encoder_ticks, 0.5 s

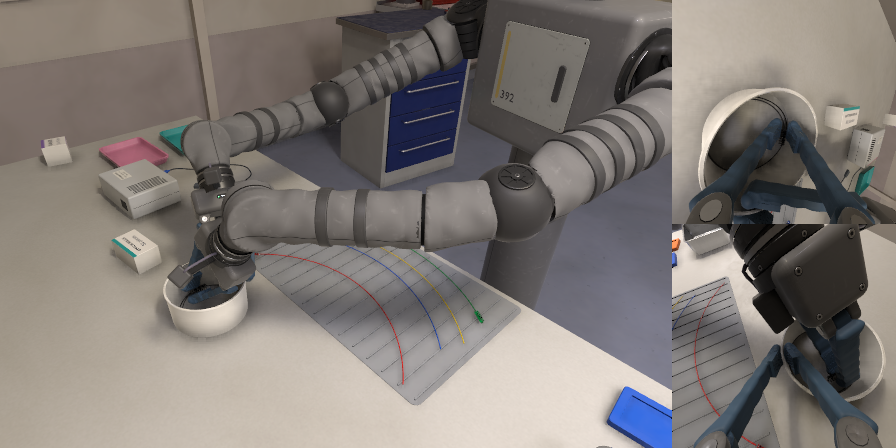R joints 61 18 -51 56 -112 88 -91, 679 -28 54, 4 73 -68, 100 -5 0, 2. L joints 74 5 -80 44 -109 58 35, 758 -58 29, 34 -49 -80, 20 -80 57, 8. Camera 819 574 567, -39 -73 -56, -88 47 1
2743,2258,1466,2686,769,3045,1017,2,2891,2110,1140,2552,803,2709,2447,8

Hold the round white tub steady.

2743,2258,1466,2686,769,3045,1017,0,2891,2110,1140,2552,803,2709,2447,20
